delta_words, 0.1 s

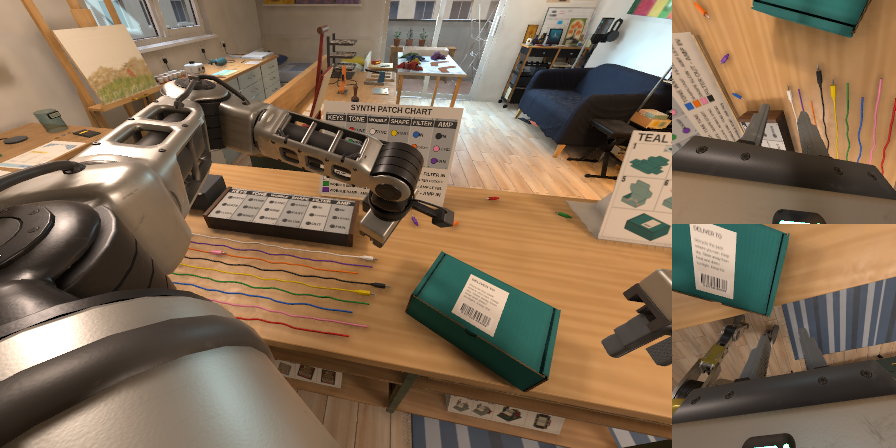R 373 319 123, 0 100 0, 98 0 -19, 40. L 101 361 372, 11 91 39, -60 37 -71, 40. Base. Head 43 42. Camera 524, 0 67 74, 100 0 0

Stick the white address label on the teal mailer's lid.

done
